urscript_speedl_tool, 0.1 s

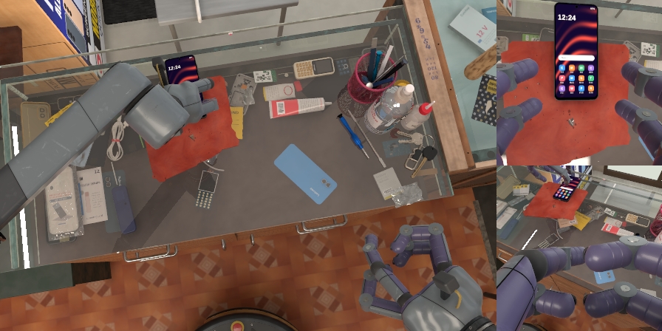R 205 717 21, -50 57 66, 81 2 59, 0, tips 0 0 176, 22 14 130, -22 13 130, -22 -14 130. L -136 923 334, 1 89 45, 98 -10 19, 81, tips 22 50 176, 22 -50 176, -22 -50 176, -22 50 176. Camera 1952, 1 98 20, 100 -1 0

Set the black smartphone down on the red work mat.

speedl(in_tool([0.001, -0.001, 0.001, 0.00, 0.00, 0.00]), a=5) # right
rq_move(255) # right
set_thumb([0.000, 0.000, 0.000]) # right
set_index([0.000, 0.000, 0.000]) # right
set_middle([0.000, 0.000, 0.000]) # right
set_ring([0.000, 0.000, 0.000]) # right
speedl(in_tool([-0.011, -0.002, -0.042, -0.10, 0.40, 0.00]), a=5) # left
rq_move(118) # left
set_thumb([0.000, 0.000, 0.000]) # left
set_index([0.000, 0.000, 0.000]) # left
set_middle([0.000, 0.000, 0.000]) # left
set_ring([0.000, 0.000, 0.000]) # left
